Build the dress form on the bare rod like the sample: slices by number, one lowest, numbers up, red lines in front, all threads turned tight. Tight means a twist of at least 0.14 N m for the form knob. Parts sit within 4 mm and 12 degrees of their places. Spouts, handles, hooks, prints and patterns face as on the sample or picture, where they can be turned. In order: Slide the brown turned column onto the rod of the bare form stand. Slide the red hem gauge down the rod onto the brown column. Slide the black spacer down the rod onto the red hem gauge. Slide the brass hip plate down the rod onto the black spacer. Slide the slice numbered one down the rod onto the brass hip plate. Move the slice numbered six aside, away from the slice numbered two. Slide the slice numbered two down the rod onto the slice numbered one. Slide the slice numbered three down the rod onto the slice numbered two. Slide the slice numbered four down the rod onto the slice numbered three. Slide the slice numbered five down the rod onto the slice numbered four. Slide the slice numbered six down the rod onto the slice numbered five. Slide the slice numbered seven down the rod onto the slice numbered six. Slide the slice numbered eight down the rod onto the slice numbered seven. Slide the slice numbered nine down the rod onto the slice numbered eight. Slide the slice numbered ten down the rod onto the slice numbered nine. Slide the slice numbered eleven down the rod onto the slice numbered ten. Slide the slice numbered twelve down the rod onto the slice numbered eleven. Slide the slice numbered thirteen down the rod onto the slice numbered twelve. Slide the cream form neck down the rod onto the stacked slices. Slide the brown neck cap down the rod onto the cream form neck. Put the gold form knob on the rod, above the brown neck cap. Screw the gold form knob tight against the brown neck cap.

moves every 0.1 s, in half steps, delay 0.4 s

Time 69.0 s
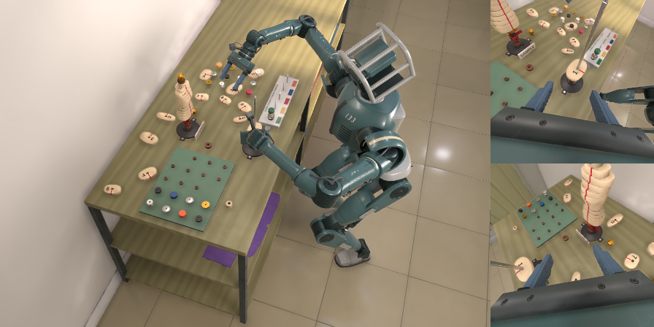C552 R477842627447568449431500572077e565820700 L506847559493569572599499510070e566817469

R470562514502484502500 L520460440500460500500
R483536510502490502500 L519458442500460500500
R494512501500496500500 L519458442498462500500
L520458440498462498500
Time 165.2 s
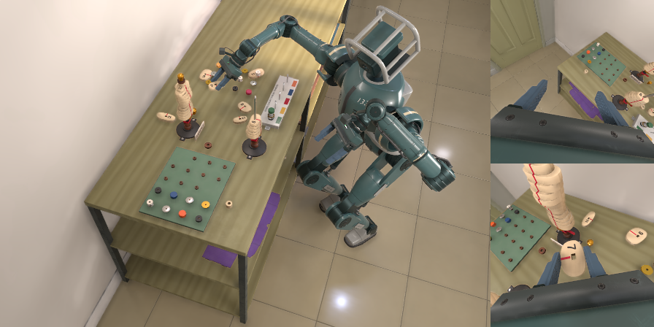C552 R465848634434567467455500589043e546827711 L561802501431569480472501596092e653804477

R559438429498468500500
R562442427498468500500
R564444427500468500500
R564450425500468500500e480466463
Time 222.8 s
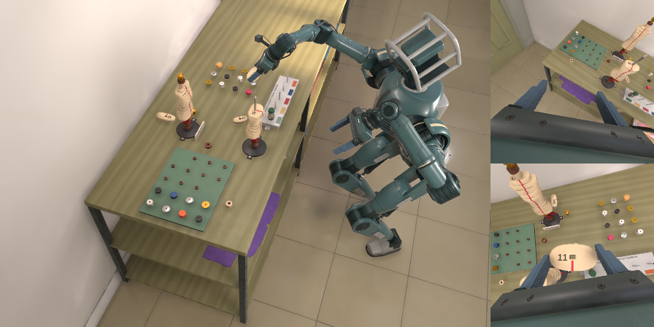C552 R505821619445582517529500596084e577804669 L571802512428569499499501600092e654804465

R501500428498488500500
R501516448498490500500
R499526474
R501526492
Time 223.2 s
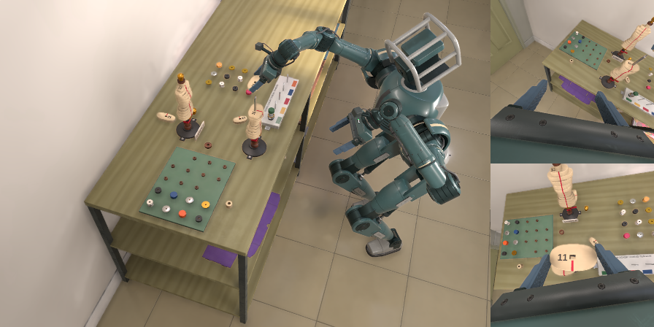C552 R506814596443582510518500598084e576799649 L571802511428569499499501600092e654804465

R500518500
hold
hold
hold
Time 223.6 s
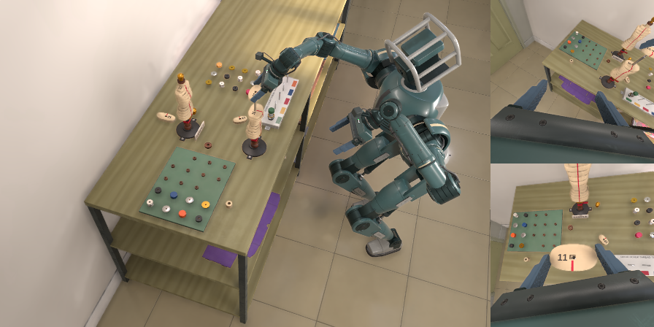C552 R506817587443582507513501599084e576800641 L571802512428569499499501600092e654804465

hold
R500502502
R500504502
R500508502
R500510500
R500512500
R500514500
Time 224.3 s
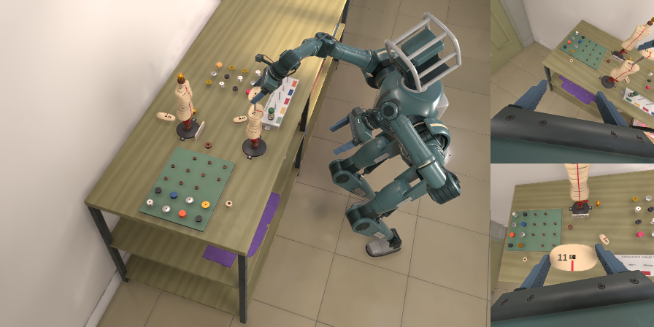C552 R506819587443582506513501599084e576801642 L571802512428569499499501600092e654804465

R500512500
R500506500
R500502500
hold
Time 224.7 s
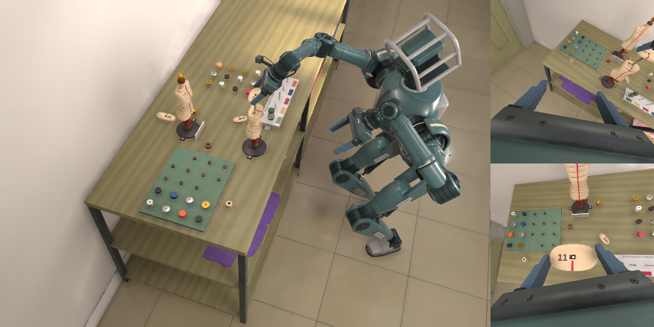C552 R506821587443582506513501599084e575802643 L571802512428569499499501600092e654804465

hold
R500504500
R500510500
R500528500
R500546500
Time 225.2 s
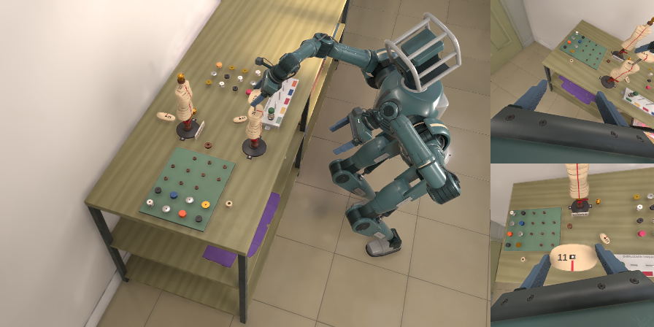C552 R506822587443582507513501599084e575803644 L571802512428569499499501600092e654804465

R500556500
R500556500
R500542500
R500528500
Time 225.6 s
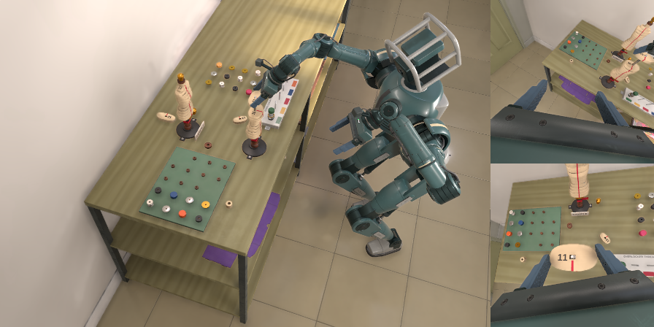C552 R506825587443582506513501599084e574804645 L571802512428569499499501600092e654804465

R500514500
hold
hold
hold
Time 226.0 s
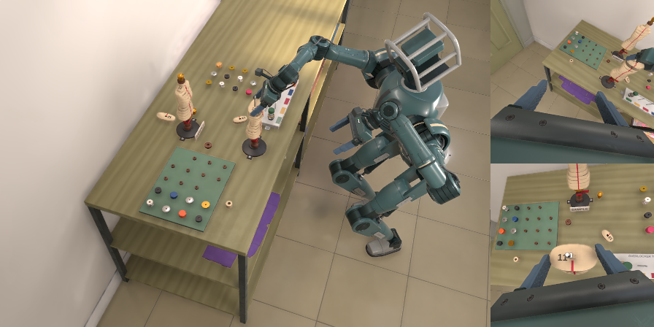C552 R506836587443582506513501599084e572809648 L571802512428569499499501600092e654804465

R502498500500500500513
hold
R500500500
hold
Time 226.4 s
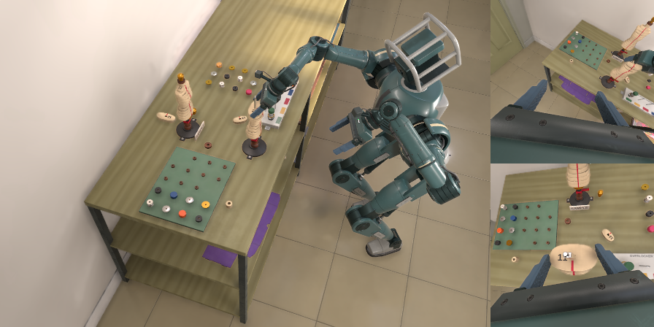C552 R506838587443582506513501599084e572810648 L571802512428569499499501600092e654804465

hold
hold
R523482497
R547462494
R567444498
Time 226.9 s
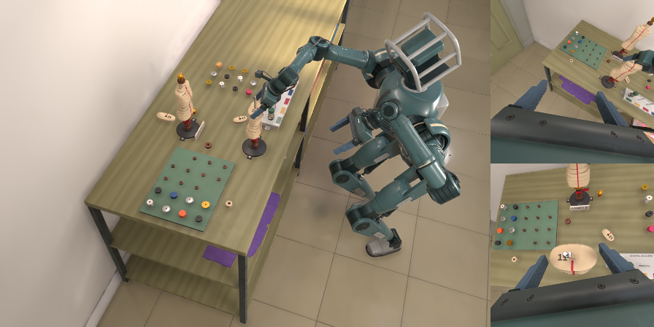C552 R506838587443582506513501599097e572810648 L571802512428569499499501600092e654804465

R569440509
R555446545502500502500
R532458585
R516468609500502500500
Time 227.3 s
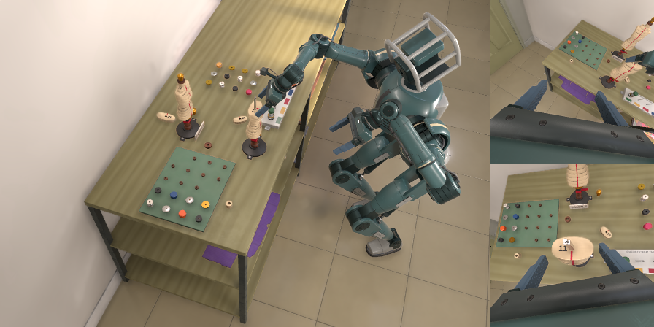C552 R513833586443582506513501599097e573808649 L571802512428569499499501600092e654804465

R510476614500502500500
R508480612
R506482612
R504486613500500502500
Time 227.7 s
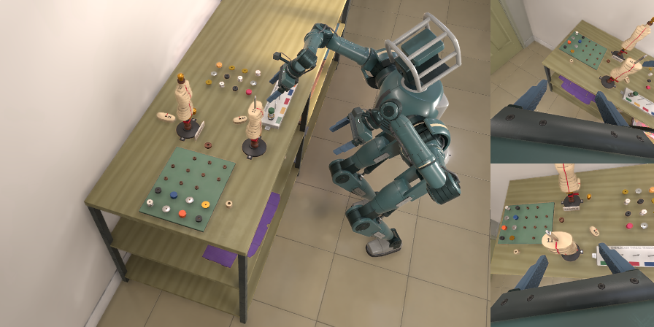C552 R522822598442581507513501599097e576803660 L571802512428569499499501600092e654804465

R506488614502498502500
R506490612e548516579
R506492612
R508496614500500502500
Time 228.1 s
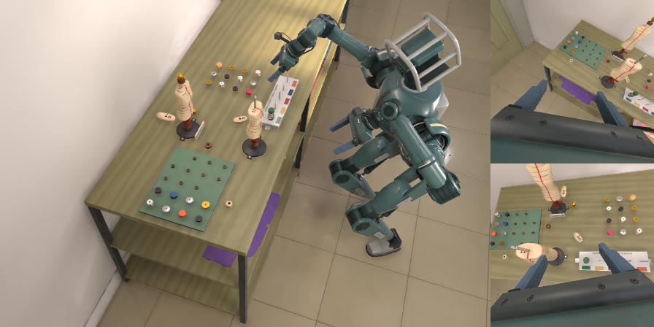C552 R523817623441580507513501599097e581804680 L571802512428569499499501600092e654804465

R508498614
R508500614500498502500
R506502612
R508504612502500502500
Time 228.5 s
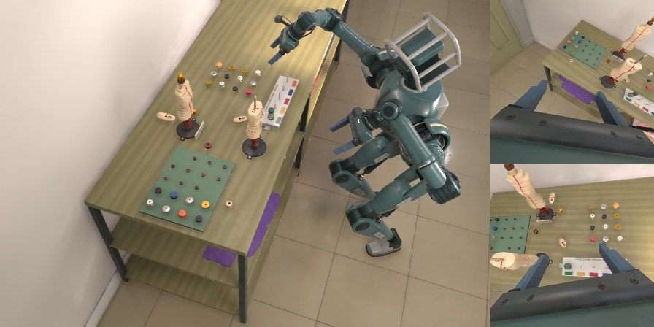C552 R524815647440580507512501599097e591808697 L571802512428569499499501600092e654804465

R508508612
R508510612
R508512612500500502500
R508514612500502502500
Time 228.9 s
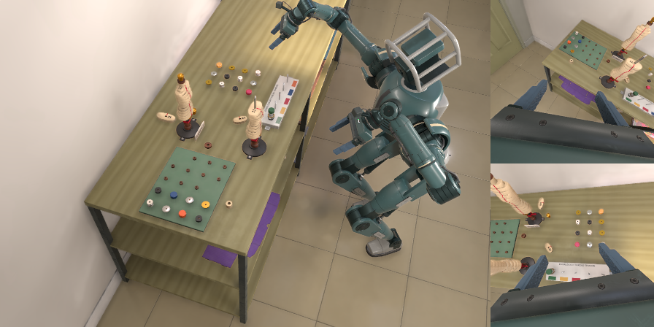C552 R526815671438579506511501599097e602816710 L571802512428569499499501600092e654804465

R510516612
R508518612502502502500
R508520612502504502500
R508520614
